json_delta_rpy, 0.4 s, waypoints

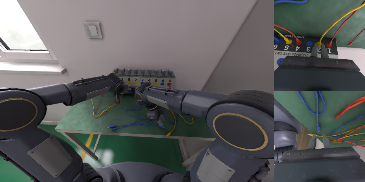R 341 -118 858, -17 -48 -86, 94 -34 0, 22. L 541 143 888, 57 0 -82, -1 100 0, 10. Base. Camera 56 6 1334, 75 5 -66, 6 -100 0

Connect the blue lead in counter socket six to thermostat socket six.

{"right": {"position": {"x": -0.1, "y": 0.2, "z": -2.5}}, "left": {"position": {"x": 0.8, "y": 0.6, "z": -3.7}, "rotation": {"roll": 0.0, "pitch": -0.5, "yaw": 0.0}, "grip": 0.00}}
